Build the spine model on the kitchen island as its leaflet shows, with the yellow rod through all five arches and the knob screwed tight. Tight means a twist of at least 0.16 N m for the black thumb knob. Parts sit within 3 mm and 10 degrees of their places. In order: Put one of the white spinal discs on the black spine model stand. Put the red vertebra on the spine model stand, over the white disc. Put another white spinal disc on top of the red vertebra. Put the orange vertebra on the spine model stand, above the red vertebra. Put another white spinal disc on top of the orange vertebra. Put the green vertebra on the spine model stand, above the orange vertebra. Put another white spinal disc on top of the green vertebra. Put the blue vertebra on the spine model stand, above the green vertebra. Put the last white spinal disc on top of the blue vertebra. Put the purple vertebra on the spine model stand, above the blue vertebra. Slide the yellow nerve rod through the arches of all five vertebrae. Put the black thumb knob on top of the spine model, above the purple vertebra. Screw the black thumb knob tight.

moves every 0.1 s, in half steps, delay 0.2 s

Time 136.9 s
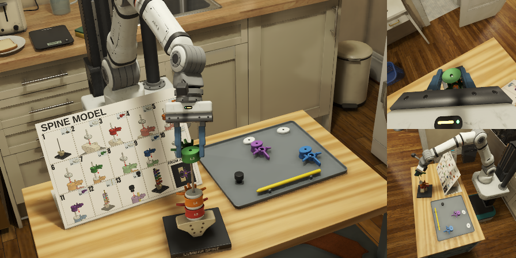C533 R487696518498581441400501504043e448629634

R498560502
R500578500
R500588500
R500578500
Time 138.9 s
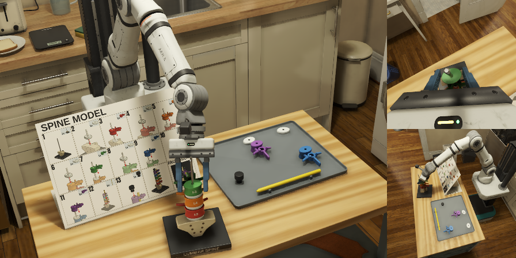C533 R486723518498581441400500504053e451634628

R502442561500500500511
R511438573500498498500
R518444586500496498500
R533458599500494498500
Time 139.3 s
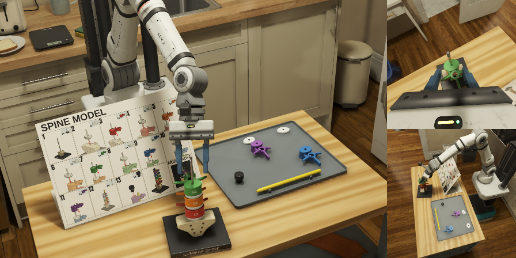C533 R487713528498581441400500504053e449629636

R544474607502494498500
R553488612503494495500
R558498613503496495500
R562506612503494495500
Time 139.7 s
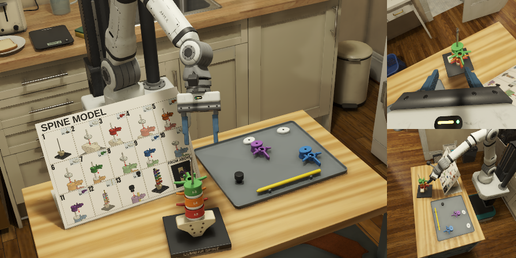C533 R495706548502580441400502500064e444622651

R566512611504494497500
R565518609504492497500
R567520607504492497500
R567524607504490499500
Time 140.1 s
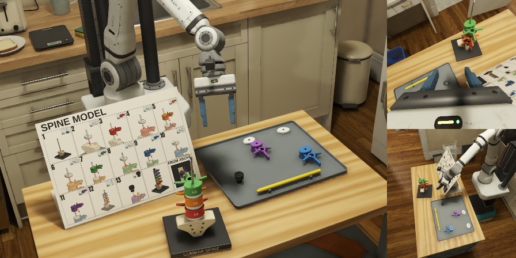C533 R507707570506581442400505497064e443619661

R568526604504490499500
R568532604502490500500
R568534602502490500500
R568538602502490500500
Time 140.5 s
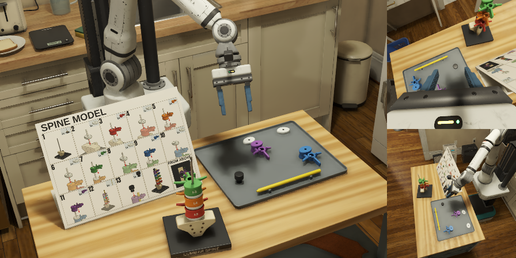C533 R521711592511582444401507490064e444619667

R570538600502492500500
R569542598502492500500
R571546596500492502500
R568552592
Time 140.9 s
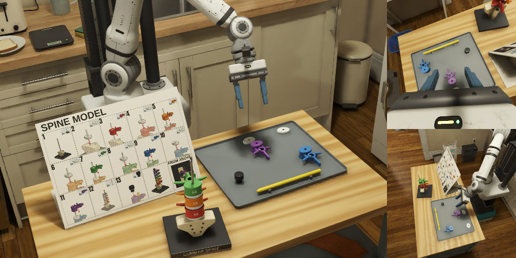C533 R535719612514582445401507484064e451620669

R569556590498494500500
R567564586
R564570581498498500500
R554576564498498502500
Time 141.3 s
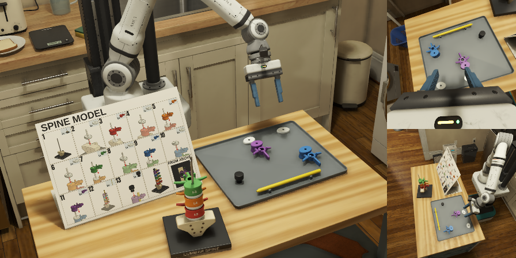C533 R549729631516582445402505480064e465624673

R545578548499498504500
R530566527499500506500
R517548511
R506530501501500504500
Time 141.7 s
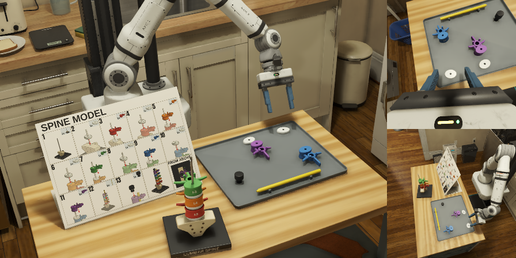C533 R560745643514581444402503479064e481633678

R500518498
R500508498
hold
hold
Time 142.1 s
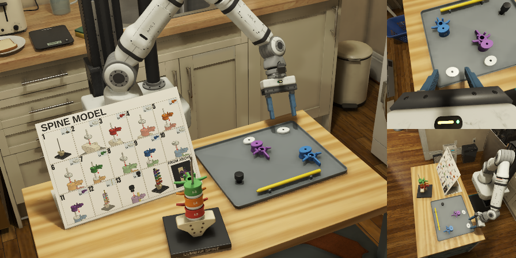C533 R561751643512582444402500480064e487638678

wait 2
R501512494500502500491
R503524487500504500500
R503534485500504500500
R503534487500504500500
